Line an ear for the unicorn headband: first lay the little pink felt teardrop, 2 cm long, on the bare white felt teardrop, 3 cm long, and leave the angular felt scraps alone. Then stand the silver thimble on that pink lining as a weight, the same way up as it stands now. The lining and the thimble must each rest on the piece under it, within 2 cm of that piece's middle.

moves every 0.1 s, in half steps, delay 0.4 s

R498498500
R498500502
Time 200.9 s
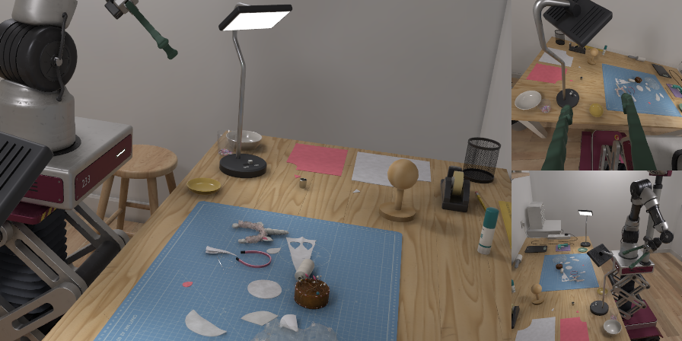C521 R456582642570562464491458410096e415480609

hold
R496502501e514492500
Re517488505
Re519486507
Re519486507
Re521482510
Re522480514
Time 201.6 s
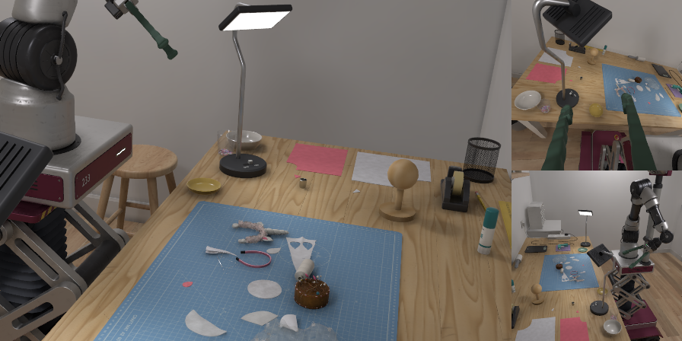C521 R456582642570562464491458410096e415479609

R498502502e524480516
Re525480519
Re527480519
Re527478521
Re527480521
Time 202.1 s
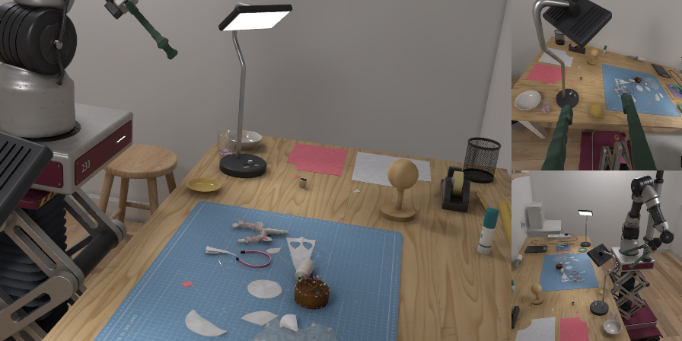C521 R456582642570562464491458410096e417475614

Re527480521
Re527482521
Re527482521
Re529482519
Re529484519
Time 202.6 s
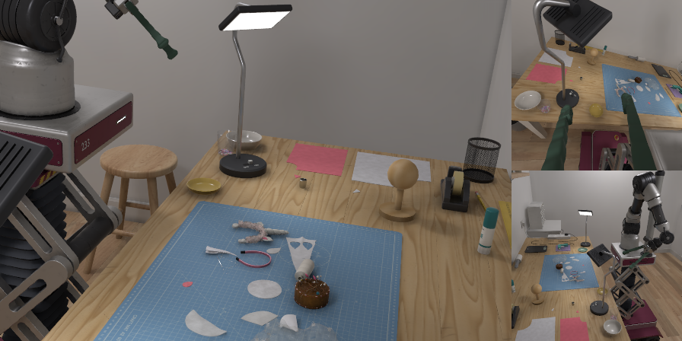C521 R456582642570561464491458410096e421470623

Re527484519
Re527484519
Re529486519
Re528488515
Re527488511
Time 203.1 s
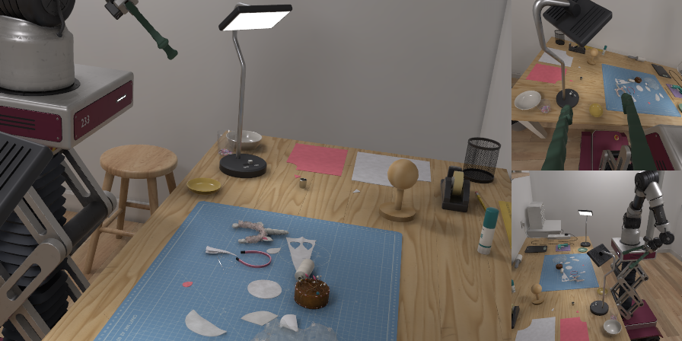C521 R456582642570561464491458410096e424466631

Re526492504
Re524490500
R498498502e523492498
Re521492494
hold
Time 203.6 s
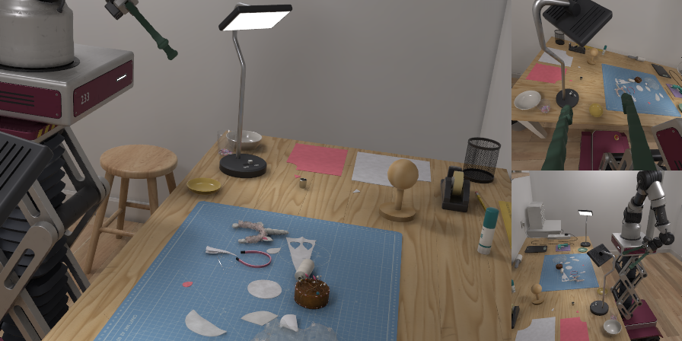C521 R456582642570561464491458410096e426463639

hold
hold
hold
hold
hold
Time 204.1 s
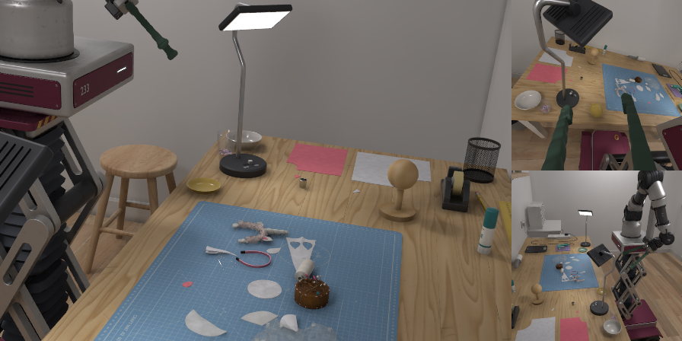C521 R456582642570562464491458410096e426463642

R504506489500502500497
R512516476502506500490
R524528457502508500500
R530538442502510500492
R535544429504514503500
R538550419504516503491
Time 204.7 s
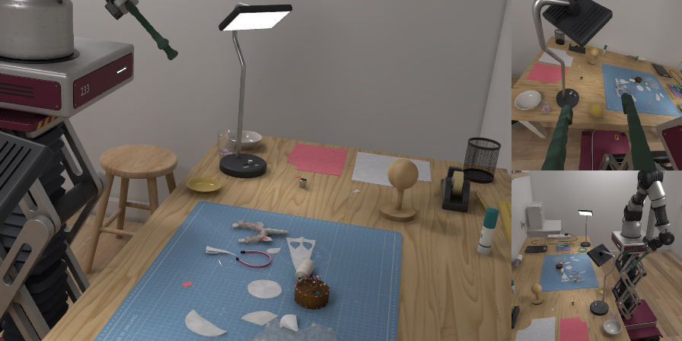C521 R456583641570562464491458410094e427463642

R541552416504516503500
R539552415506518503491
R535550415506518501500
R533550412506518501491
R531552414506518501500
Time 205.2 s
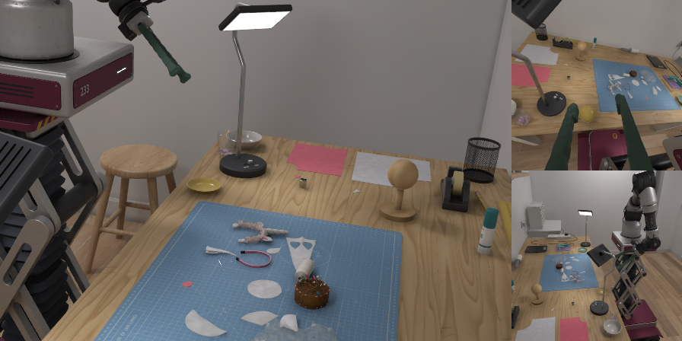C521 R465593624565563458481460410069e437469641

R529552412504520501491
R527550411506520501500
R526550409506520499490
R520550406507520497500
R518550408509518497495
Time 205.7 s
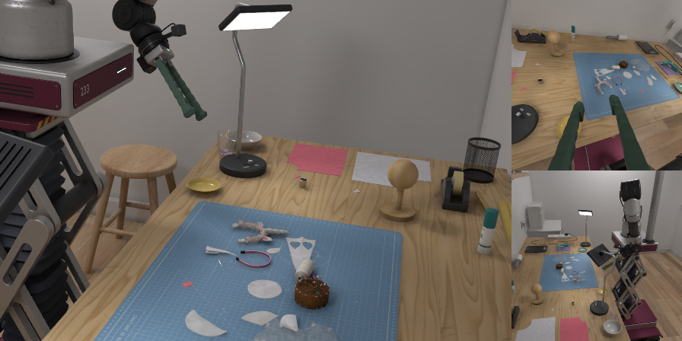C521 R476608600557566451466464413051e454480638

R514548405509518497500
R509546402509518495500
R503542401509518493500
R499540400510518492500
R493538399510518490500
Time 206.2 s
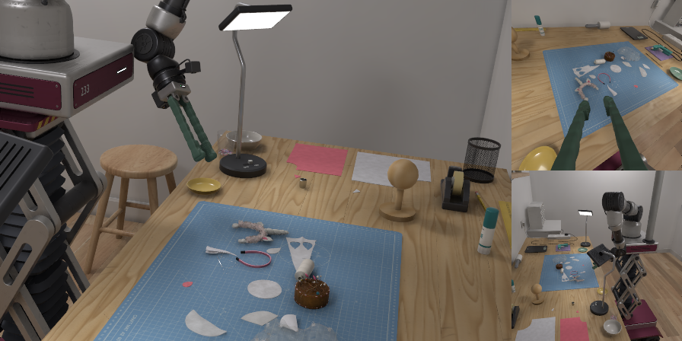C521 R483622575547569445450469419027e473495626

R487536398510516490500
R479530397510516488500
R475526400511516486500
R471520410511516484500
R469514422511514486500
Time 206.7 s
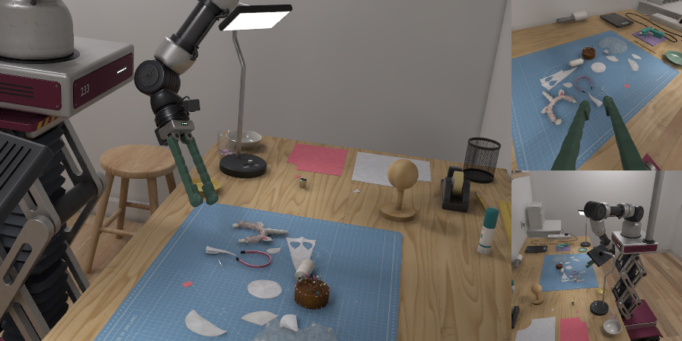C521 R484634548542571443435480426027e490511603

R473508443508508489500e504520430
R480504464503504492500e501512462
R487500482501504496500
R491500492500502498500
R496498497
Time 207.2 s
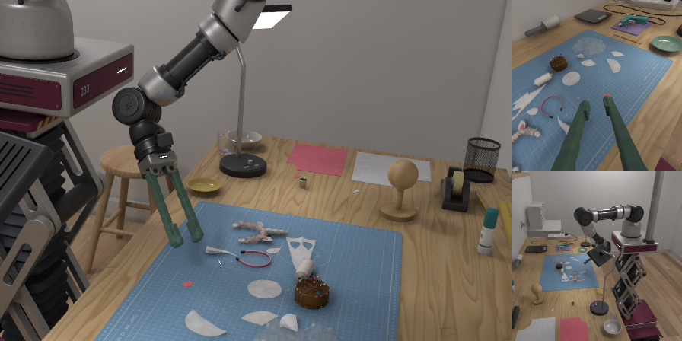C521 R478641523543571444423496436027e497525572

hold
hold
hold
hold
R496498501
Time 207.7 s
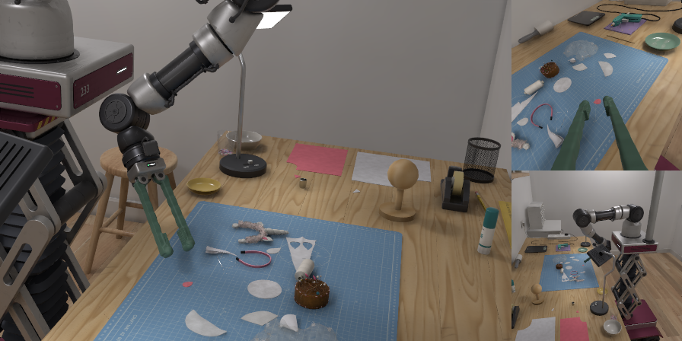C521 R475642517544571445422500438027e497529566

R494498501
hold
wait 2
R504508490
R514520480500498500500
R521530471500496500500
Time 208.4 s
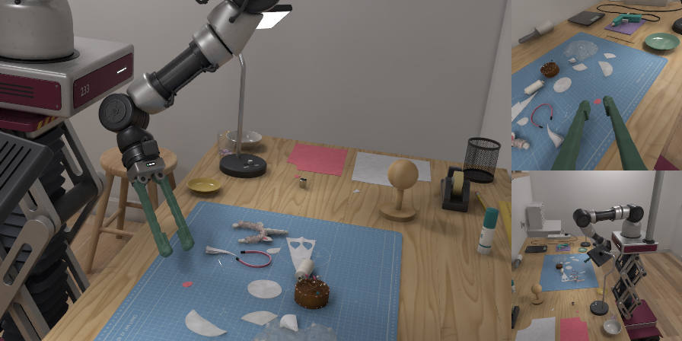C521 R475642517544571445422500437027e497529566

R524536468
R516536478500498500500
R504532490
R498522498
R498514500
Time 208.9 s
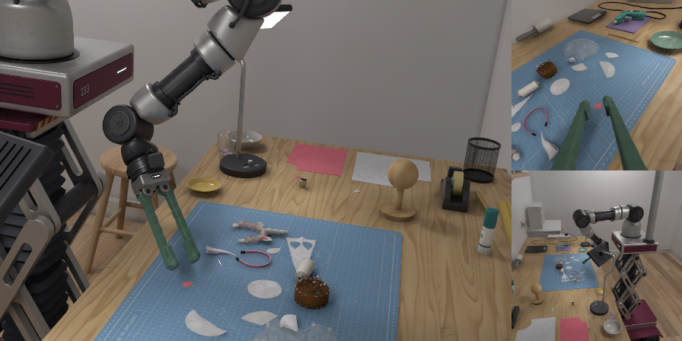C521 R479647512545571446423500436027e497531563

hold
hold
R498504500500500500494
hold
hold
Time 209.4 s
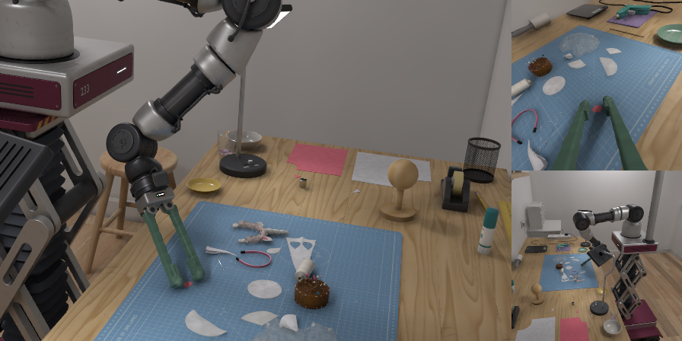C521 R481653510545571446423500436027e496536560

R498504502
R498504502502500498495
hold
hold
hold
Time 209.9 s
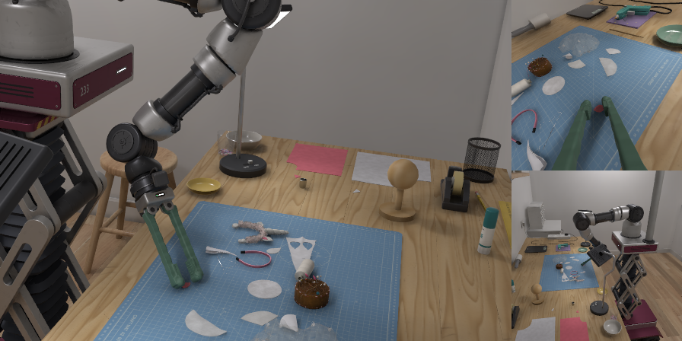C521 R481653510545570445423499436021e496536560

hold
hold
R499504504500498500496
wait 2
R500504502502500500497
hold
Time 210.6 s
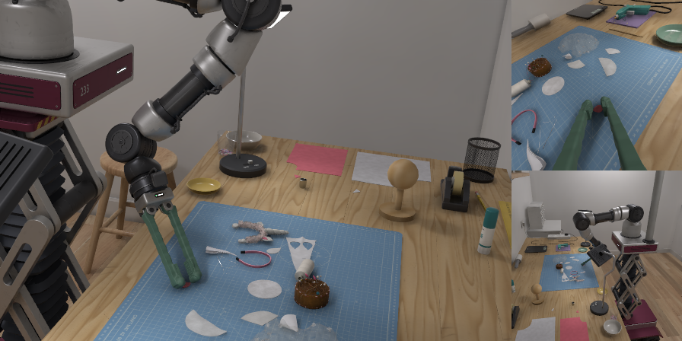C521 R481653510545570445423500436017e496536560

hold
hold
hold
R500504502500500498497
hold
hold
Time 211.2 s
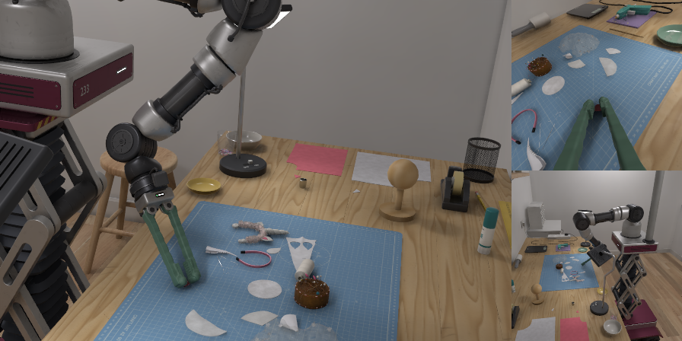C521 R481653510545571446424499436011e496536560

hold
hold
hold
hold
hold
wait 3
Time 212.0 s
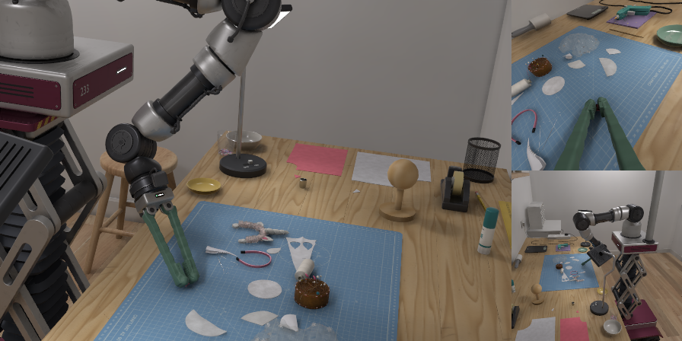C521 R481653510546570445423500436004e496536560

hold
hold
hold
hold
hold
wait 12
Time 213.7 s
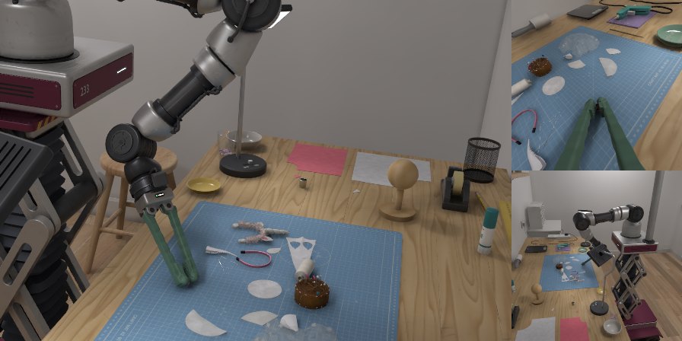C521 R481653510546570445424500436004e496537560

hold
hold
hold
hold
hold
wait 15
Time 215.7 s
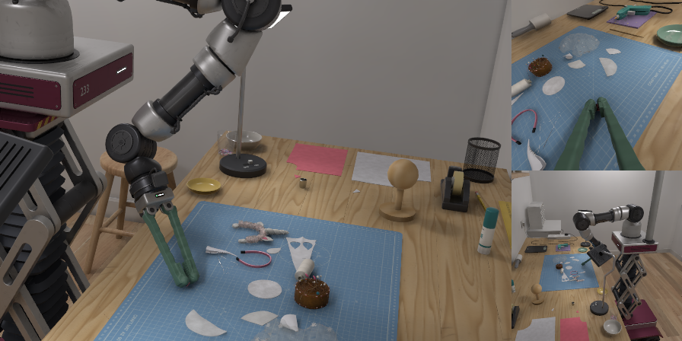C521 R481653510546570445424500436004e496537560

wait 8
R498498502
R497486504
R501468506
R507452509
R512452514
R513462517e504440525
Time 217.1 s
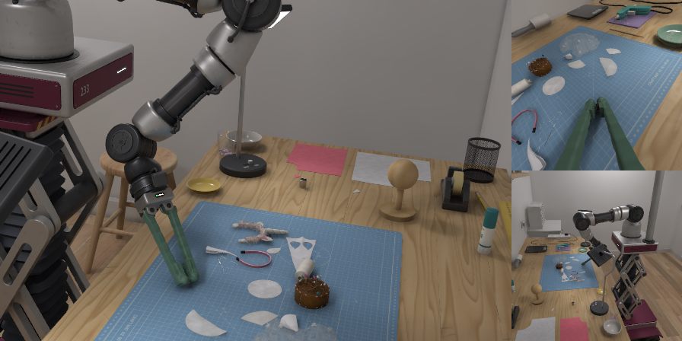C521 R481653510546570446424500435005e496536560

R508476512e501462520
R503488505500500500500
R498498502
hold
hold
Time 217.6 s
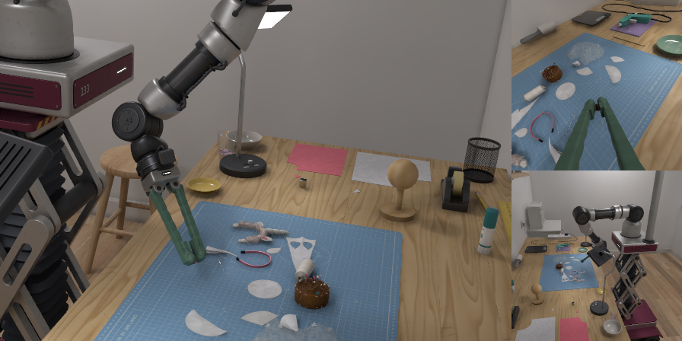C521 R484643513546571446424500436005e497524563

hold
R504494513
R513488529
R526484551500502500500
R535482569
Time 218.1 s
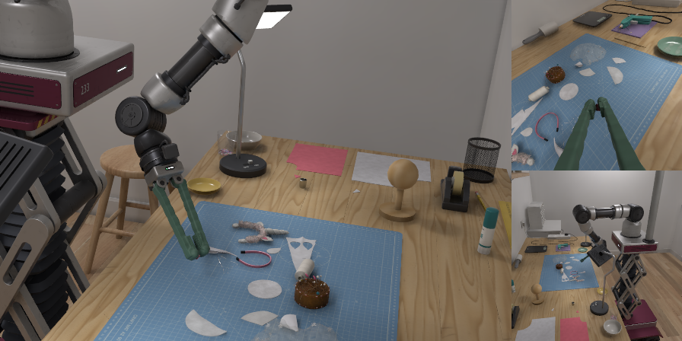C521 R485641514546571446424500435005e497523564

R544484585500504500500
R547488591e483456586
R552496596500504500500
R550506596
R546512589500502500500
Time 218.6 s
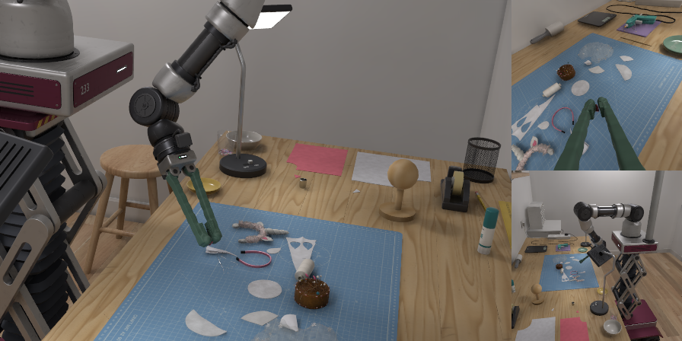C521 R490638524545571446423500436005e497515574

R540516576500502500500
R529514556
R516510535
R505506517
R501502506
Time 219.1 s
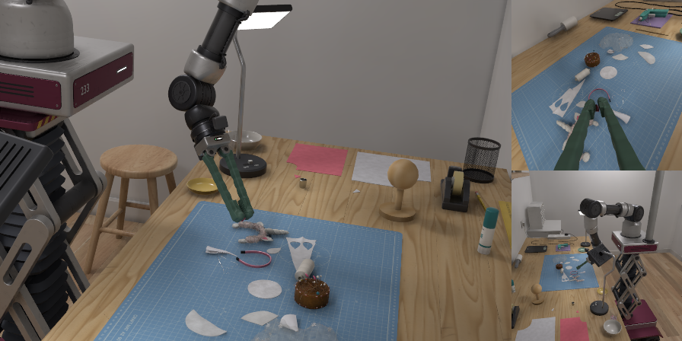C521 R504638549543571444421500438005e491507597

hold
hold
hold
hold
hold
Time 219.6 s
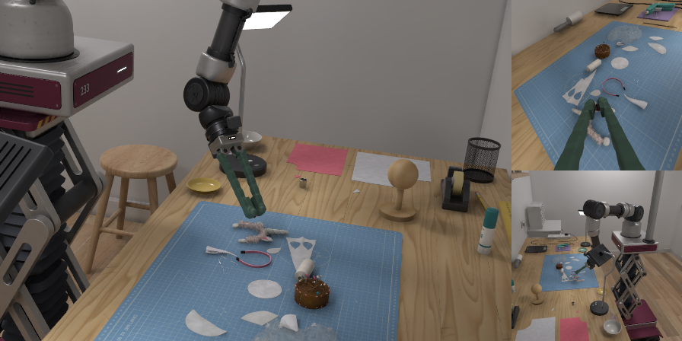C521 R510641558543571444421500439005e490508603

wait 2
R506504487
R517512474
R527520460
R535524449
R532528455
R524530466
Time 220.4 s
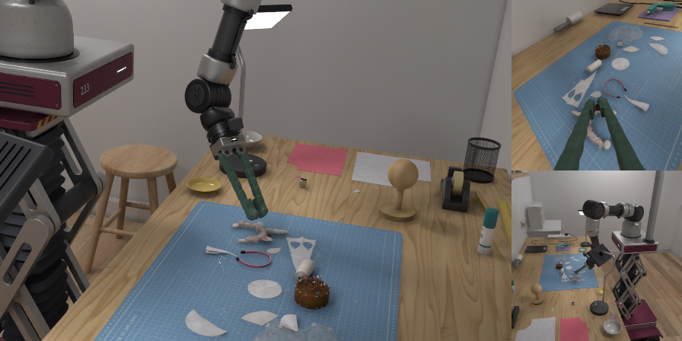C521 R511642556543571444421500439005e490508602

R511526482
R503518492
R498508498
R496502499500500498512
hold
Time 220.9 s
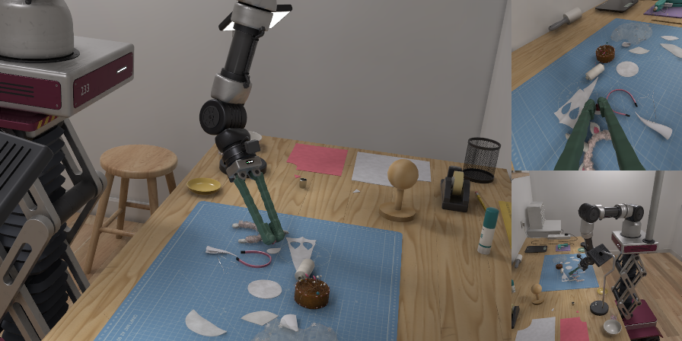C521 R519650545543571444421500439005e494515593

hold
hold
hold
hold
hold
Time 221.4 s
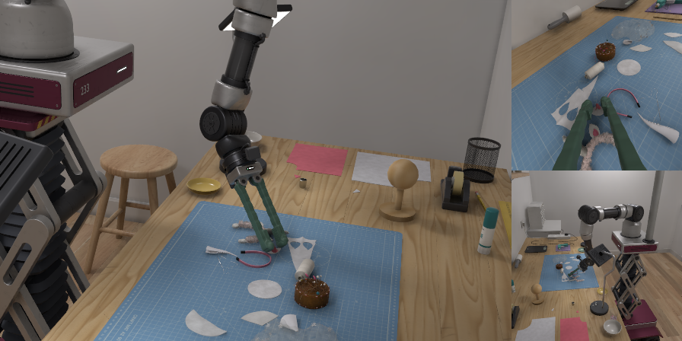C521 R520652545544571444421500439017e494518592

hold
hold
hold
hold
hold
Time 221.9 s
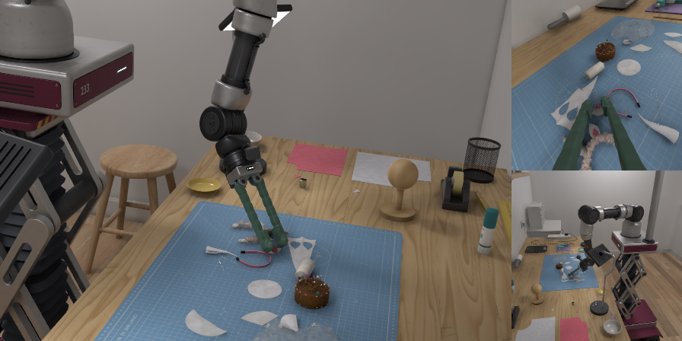C521 R520652545544571444421500439017e494518592

R496492499
R496486499
R498482500
R498482498500500500483
R501488494500498500500
R504494489500494500500
R506496487500490500500
R508498487500490500500
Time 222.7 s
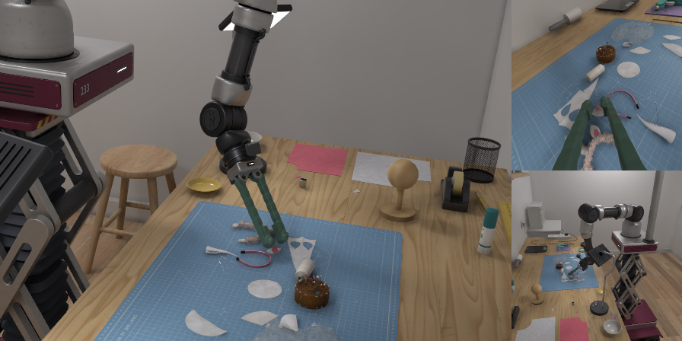C521 R520649545544571444421500439017e494515592

R506502491498494500500
R503506492498496500500
R501508496500496500500e503524496
R498510498
R496510501
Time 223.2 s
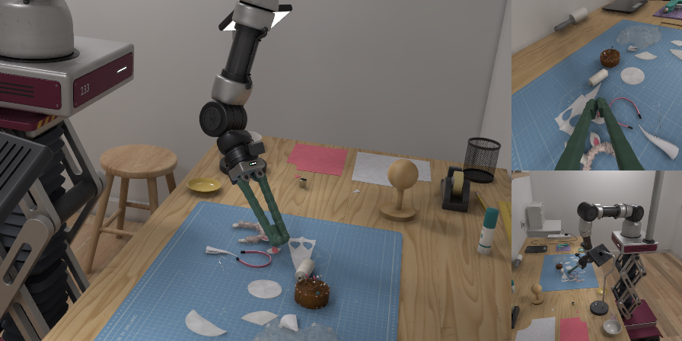C521 R522648542547571447425500434000e495514589

R496506501
R493502503
R491500505
R491500507
R491500507
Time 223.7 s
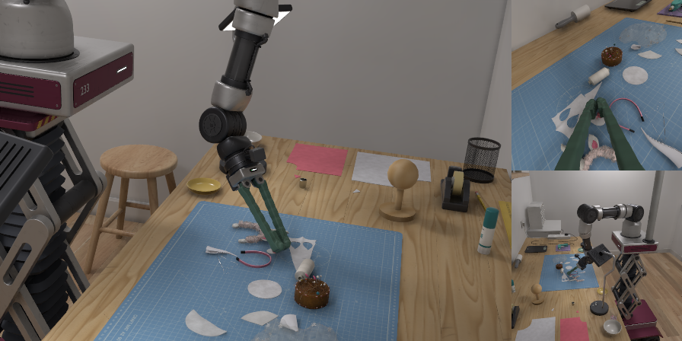C521 R523651541548571448427500432000e495517589

R491498505
R491498505
R493498505
R493500505
R493500505
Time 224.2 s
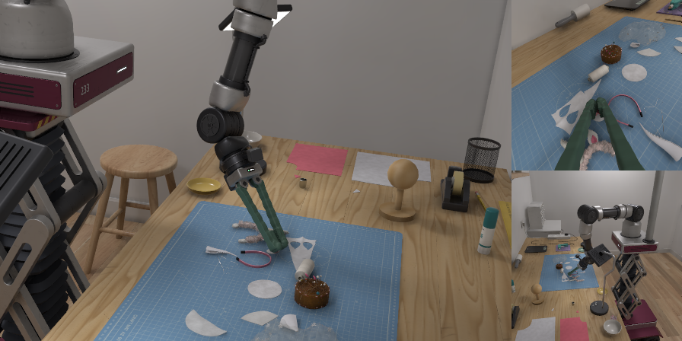C521 R521651543548571448427500432000e495518589

hold
R496500501
R496502499
R498504500
hold
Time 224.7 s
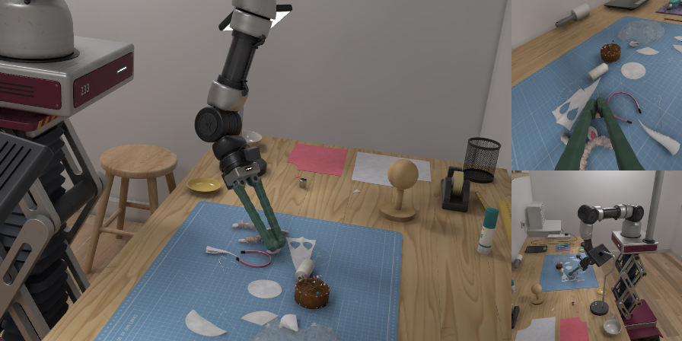C521 R520651544548571448427500432000e495518591

R498502500
R496504499
R496504499
R498502500
hold
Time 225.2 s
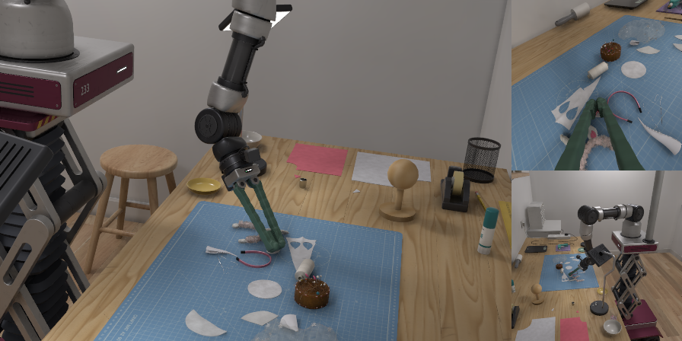C521 R520652544548571448427500432000e495519591

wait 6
R498498500
R498496500500500500510
R498494500500500500509
R496494499500500500513
R496494499
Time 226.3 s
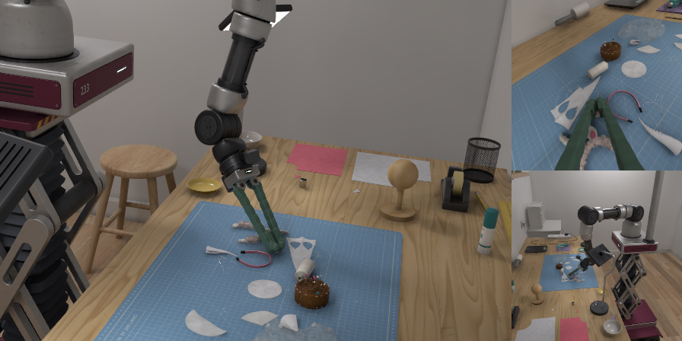C521 R520653544548571448427500432000e495519591

hold
hold
R496498499500502500507
R496494499
R498490500500500500505
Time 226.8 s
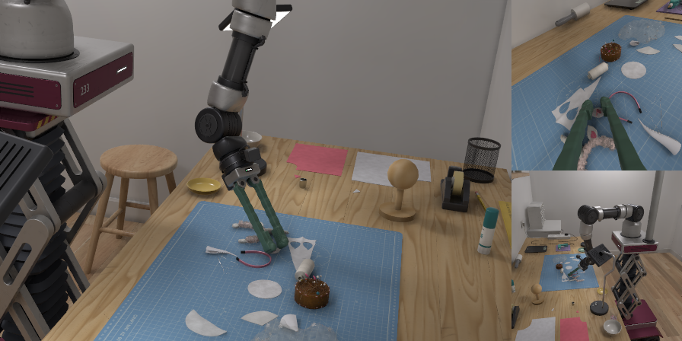C521 R520652544548571448427500432015e495518590

R496484499
R496478499
R496478501
R493482503
R493488503
